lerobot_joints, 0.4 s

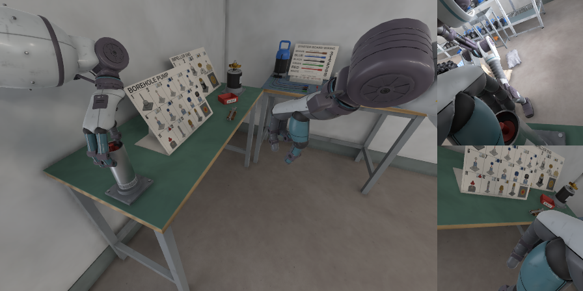R joints 129 59 -82 132 -107 73 -129, 617 -125 211, -1 1 -100, 90 43 0, 16, tips 21 33 153, 23 84 155, 9 54 93. L joints -26 130 52 94 135 -102 -133, 640 340 165, 0 2 -100, 98 21 1, 71, tips 21 -12 153, 34 -103 154, 9 -103 154. Torso joints 329. Base. Camera 252 6 493, 80 6 -60, 7 -100 0
{"right_j1.pos": 129.4, "right_j2.pos": 59.1, "right_j3.pos": -81.6, "right_j4.pos": 131.6, "right_j5.pos": -106.6, "right_j6.pos": 73.1, "right_j7.pos": -129.3, "right_grip.pos": 13, "right_thumb_x.pos": 21.0, "right_thumb_y.pos": 32.9, "right_thumb_z.pos": 153.0, "right_index_x.pos": 23.0, "right_index_y.pos": 83.6, "right_index_z.pos": 154.6, "right_middle_x.pos": 8.9, "right_middle_y.pos": 54.3, "right_middle_z.pos": 93.1, "left_j1.pos": -25.7, "left_j2.pos": 130.1, "left_j3.pos": 52.4, "left_j4.pos": 93.9, "left_j5.pos": 134.5, "left_j6.pos": -102.4, "left_j7.pos": -132.7, "left_grip.pos": 59, "left_thumb_x.pos": 21.5, "left_thumb_y.pos": -11.7, "left_thumb_z.pos": 152.9, "left_index_x.pos": 33.8, "left_index_y.pos": -102.9, "left_index_z.pos": 154.4, "left_middle_x.pos": 8.9, "left_middle_y.pos": -102.9, "left_middle_z.pos": 154.2, "t1.pos": 329.4, "forward.pos": 0.0, "left.pos": 0.0, "turn_left.pos": 0.0}

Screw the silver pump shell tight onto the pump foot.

{"right_j1.pos": 129.4, "right_j2.pos": 59.1, "right_j3.pos": -81.6, "right_j4.pos": 131.6, "right_j5.pos": -106.6, "right_j6.pos": 73.1, "right_j7.pos": -129.3, "right_grip.pos": 13, "right_thumb_x.pos": 21.1, "right_thumb_y.pos": 32.8, "right_thumb_z.pos": 153.1, "right_index_x.pos": 23.0, "right_index_y.pos": 83.1, "right_index_z.pos": 154.6, "right_middle_x.pos": 8.8, "right_middle_y.pos": 54.3, "right_middle_z.pos": 93.3, "left_j1.pos": -20.0, "left_j2.pos": 119.2, "left_j3.pos": 47.9, "left_j4.pos": 98.1, "left_j5.pos": 142.4, "left_j6.pos": -78.4, "left_j7.pos": -92.9, "left_grip.pos": 59, "left_thumb_x.pos": 21.3, "left_thumb_y.pos": -11.9, "left_thumb_z.pos": 153.0, "left_index_x.pos": 34.0, "left_index_y.pos": -103.0, "left_index_z.pos": 154.4, "left_middle_x.pos": 9.0, "left_middle_y.pos": -103.0, "left_middle_z.pos": 154.2, "t1.pos": 329.4, "forward.pos": 0.0, "left.pos": 0.0, "turn_left.pos": 0.0}
